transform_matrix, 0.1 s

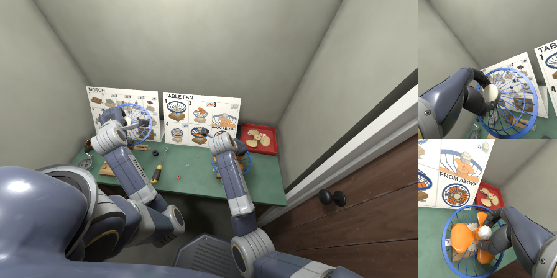R 497 32 149, -1 0 -100, 91 -42 -1, 39, tips 15 20 124, 24 74 125, 6 74 125, -10 41 60, -22 39 56. L 436 499 291, 42 34 -84, -57 -62 -54, 38, tips 16 -19 124, 24 -73 125, 8 -71 125, -10 -43 56, -22 -42 51. Base. Camera 105 24 741, 60 18 -78, 29 -96 0
right matrix: 0.423 0.906 -0.007 0.497 0.906 -0.423 0.002 0.032 -0.001 -0.007 -1.000 0.149; gripper: 0.039; thumb: 0.015 0.020 0.124; index: 0.024 0.074 0.125; middle: 0.006 0.074 0.125; ring: -0.010 0.041 0.060; little: -0.022 0.039 0.056
left matrix: 0.702 -0.572 0.423 0.436 -0.709 -0.617 0.341 0.499 0.066 -0.540 -0.839 0.291; gripper: 0.038; thumb: 0.016 -0.019 0.124; index: 0.024 -0.073 0.125; middle: 0.008 -0.071 0.125; ring: -0.010 -0.043 0.056; little: -0.022 -0.042 0.051
base: 0.000 0.000 0.000

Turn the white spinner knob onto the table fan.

right matrix: -0.022 1.000 -0.004 0.497 1.000 0.022 -0.001 0.032 0.000 -0.004 -1.000 0.149; ring: -0.010 0.040 0.065; little: -0.021 0.039 0.059
left matrix: 0.703 -0.572 0.424 0.437 -0.709 -0.617 0.342 0.499 0.066 -0.541 -0.839 0.291; gripper: 0.022; thumb: 0.021 -0.063 0.107; index: 0.021 -0.050 0.118; middle: 0.006 -0.051 0.117; little: -0.021 -0.042 0.051
